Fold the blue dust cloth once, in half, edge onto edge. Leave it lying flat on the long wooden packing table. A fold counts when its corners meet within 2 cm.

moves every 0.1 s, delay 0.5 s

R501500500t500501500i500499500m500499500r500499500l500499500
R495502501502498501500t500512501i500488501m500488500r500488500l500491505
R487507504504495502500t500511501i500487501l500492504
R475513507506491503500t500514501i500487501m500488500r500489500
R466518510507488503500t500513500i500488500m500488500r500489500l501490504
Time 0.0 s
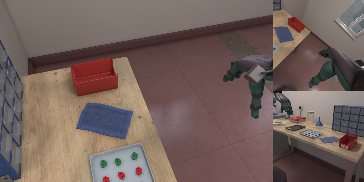C549 R563614345500600500472500596096t515488623i521606624m504606625r487607622l472604602e628507277

R460521511508485503500t500513500i500489500m500488500r500488500l500487502
R458522511508483503500t500512500i500490500m500488500r500488500l500487501
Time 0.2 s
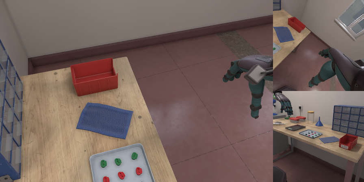C549 R562614345500600501471499596089t515495624i521598625m504600625r487600622l472600605e628506277

R458523511507483503500t500511500i500489500m500488500r500488500l500490500
R456525511506482502500t500510500i500488500m500488500r500488500l500490499e457511535
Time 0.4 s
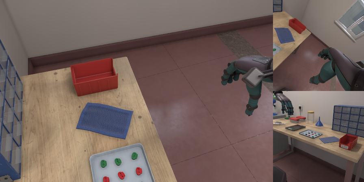C549 R559616346498600504467496594079t515500624i521592626m504594625r487595622l472595607e624506279

R452527513505480502500t500509500i500492500m500489500r500489500l500496500
R448530515504477501500t500504500i500494500m500495500r500495500l500496500
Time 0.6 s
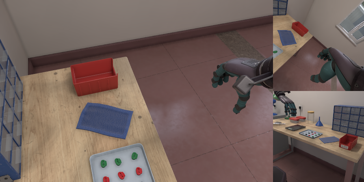C549 R551620349496600509458490590059t515510624i521583626m504585625r488585622l473584610e617507283

R446531516502476501500t500503500m500496500r500496500l500497500
R446533516501475499500t500500499m500499500
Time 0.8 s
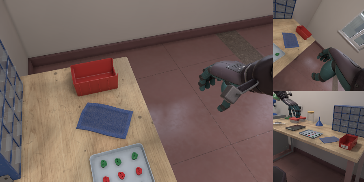C549 R545623350494599512451487586049t515515624i521579626m504580625r488580622l473579609e609508287

R446533517500476499500t501508498i500495498m500496499
R447535517499476498500t500502500i500498500m500499500
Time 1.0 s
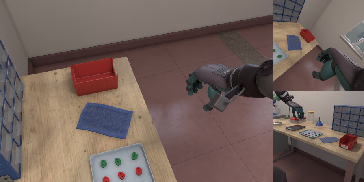C549 R537628352493599514443484580036t515521624i521571626m504572625r488573622l473574609e602510293

R448536518498477497500t500507499i500496499m500498499
R450538517497477496500t499498501i500502501m500501500
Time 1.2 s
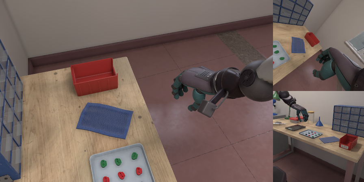C549 R528633355491599514432483571032t515523625i521569626m504570625r488570622l472573609e596514303

R452541517496478496500
R457543515496481497500t500497501
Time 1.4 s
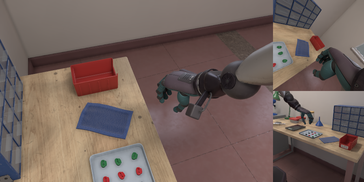C549 R519639357490599513422484561029t515524624i521568625m504568625r488569622l473571609e591519313

R465543513496484497500
R474539509497489498500i500501500
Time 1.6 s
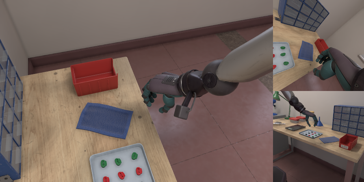C549 R510645359491599510415487550025t515527624i521566625m504567625r488569622l473571609e588526322

R484533505498493499500
R493523503
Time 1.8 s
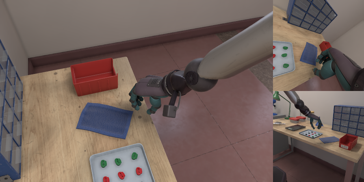C549 R502652362493600507408491539026t515527624i521567625m504568625r488569622l472571609e584534331

R498513501
hold
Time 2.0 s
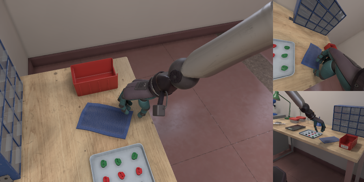C549 R494662364495600503404494528027t515525624i521568626m504568625r488569622l473571609e581544338

hold
hold
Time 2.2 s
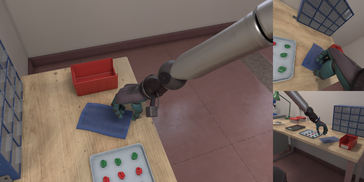C549 R492666365496600501403495525028t515525624i521568626m504568625r488569622l472571609e579551342

hold
hold
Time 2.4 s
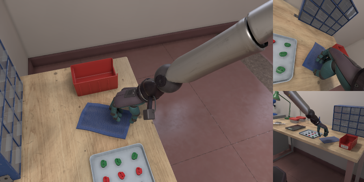C549 R491669365496600501403495524028t515525624i521568626m504568625r488569622l472571609e579554344

R501498499
R502497499
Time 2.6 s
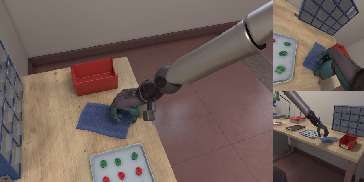C549 R491670366495600501403495524028t515525624i521568626m504568625r488569622l472571609e579554344

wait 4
R501500500
R501502501
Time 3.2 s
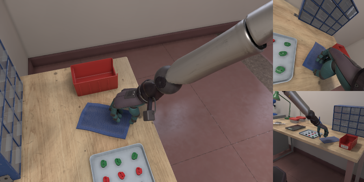C549 R491669365495600501403495524028t515525624i521568626m504568625r488569622l473571609e579554344

R502504502500499500500
R502504503
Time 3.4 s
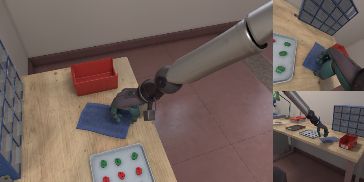C549 R491669365495600501403495524028t515525624i521568626m504568625r488569622l473571609e579554344

R502504503
R502505502
R502505502
R502505503
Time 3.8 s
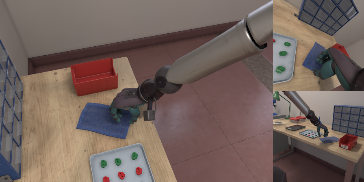C549 R491670366495600501403495524028t515525624i521568626m504568625r488569622l473571609e579555345

R502504503
R502505503500499500500
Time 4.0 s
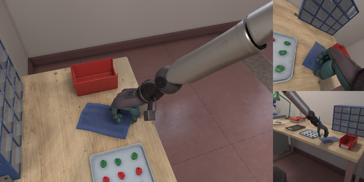C549 R491670366495600501403495523028t515525624i521568626m504568625r488569622l473571609e579556346

R502505502
R501505502
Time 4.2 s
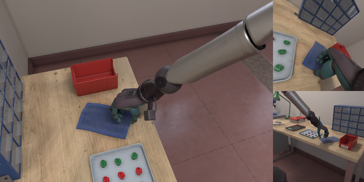C549 R491671367495600501403495523028t515525624i521568626m504568625r488569622l472571609e579557346

R501505501
R501505500
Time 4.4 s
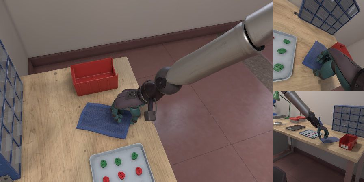C549 R492672367495600501403495523028t515525624i521568626m504568625r488569622l473571609e580557347

R501506499
R501506499
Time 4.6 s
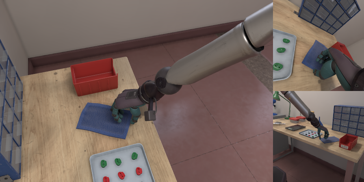C549 R492674368495600501403495523028t515525624i521568626m504568625r488569622l473571609e580559348

R501506499
R501506499
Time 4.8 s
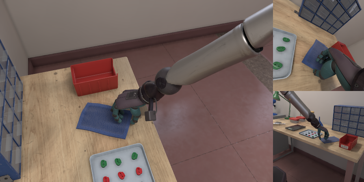C549 R492674368495600501403495522028t515525624i521568626m504568625r488569622l472571609e580560348

R501506499
R501506499
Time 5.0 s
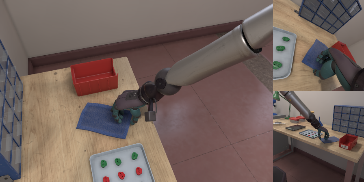C549 R492676368495600501403495522028t515525624i521568626m504568625r488569622l472571609e580560348

R501499499
Rm500501501
